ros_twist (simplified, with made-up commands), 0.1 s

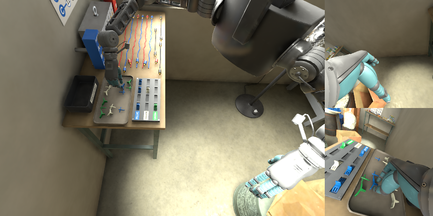R 553 -293 30, -13 11 -98, 72 70 -2, 6, tips 15 32 125, 15 62 125, 7 43 74, -10 40 66. L 424 393 187, 0 0 -100, -100 0 0, 96, tips 15 12 123, 21 -106 124, 4 -106 125, -13 -107 122. Camera 731 234 700, -35 -36 -87, -78 62 5

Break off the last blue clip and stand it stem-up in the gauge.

right_twist: {linear: {x: 0.004, y: -0.003, z: -0.037}, angular: {x: 0.00, y: 0.00, z: 0.00}}
right_gripper: {position: 0.006}
right_thumb: {thumb_x: 0.000, thumb_y: 0.000, thumb_z: 0.000}
right_index: {index_x: 0.000, index_y: 0.000, index_z: 0.000}
right_middle: {middle_x: 0.000, middle_y: 0.000, middle_z: 0.000}
right_ring: {ring_x: 0.000, ring_y: 0.000, ring_z: 0.000}
left_twist: {linear: {x: 0.000, y: 0.000, z: 0.000}, angular: {x: 0.00, y: 0.00, z: 0.00}}
left_gripper: {position: 0.096}
left_thumb: {thumb_x: 0.000, thumb_y: 0.000, thumb_z: 0.000}
left_index: {index_x: 0.000, index_y: 0.000, index_z: 0.000}
left_middle: {middle_x: 0.000, middle_y: 0.000, middle_z: 0.000}
left_ring: {ring_x: 0.000, ring_y: 0.000, ring_z: 0.000}
